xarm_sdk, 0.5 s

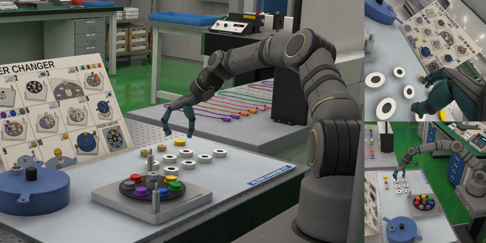R 602 -214 96, 0 0 -100, 95 32 0, 46, tips 13 10 105, 20 69 105, 6 68 105. Base. Camera -357 995 537, 60 -76 -26, -78 -63 4
arm.set_servo_cartesian([602.4, -214.4, 95.8, -179.9, -0.1, 108.5])
arm.set_gripper_position(485)
arm.move_thumb(12.9, 9.9, 104.6)
arm.move_index(20.0, 68.6, 105.5)
arm.move_middle(5.6, 68.3, 105.4)
base.move(0.0, 0.0, 0.0)

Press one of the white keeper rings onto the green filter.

arm.set_servo_cartesian([621.4, -270.9, 66.9, -180.3, 0.3, 98.8])
arm.move_thumb(13.2, 9.9, 104.5)
arm.move_index(20.0, 68.4, 105.4)
arm.move_middle(5.6, 68.5, 105.4)
base.move(0.1, 0.1, 0.0)
